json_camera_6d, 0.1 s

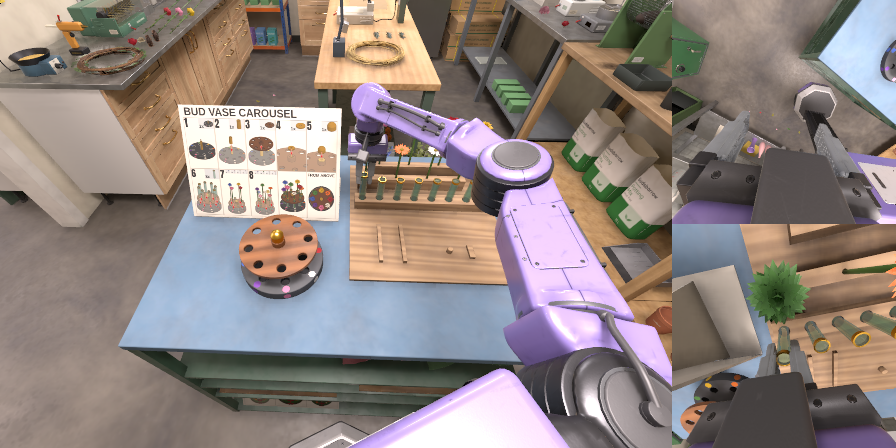R 77 -126 793, -1 65 76, 100 4 -2, 19. L -543 88 179, 0 65 76, 92 -29 25, 94. Base. Head -23 50. Camera 636, 0 -65 -76
{"right": {"position": [0.077, -0.126, 0.793], "rotation": [0.044, -0.759, 0.649, 0.999, 0.039, -0.022], "gripper": 0.019}, "left": {"position": [-0.543, 0.088, 0.179], "rotation": [-0.382, -0.705, 0.598, 0.924, -0.291, 0.248], "gripper": 0.094}, "base": [0.000, 0.000, 0.000], "head": [-0.393, 0.867]}

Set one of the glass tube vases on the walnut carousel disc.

{"right": {"position": [0.066, -0.162, 0.740], "rotation": [0.044, -0.759, 0.649, 0.999, 0.039, -0.022], "gripper": 0.014}, "left": {"position": [-0.542, 0.088, 0.178], "rotation": [-0.382, -0.705, 0.597, 0.924, -0.291, 0.248], "gripper": 0.094}, "base": [0.000, 0.000, 0.000], "head": [-0.392, 0.866]}
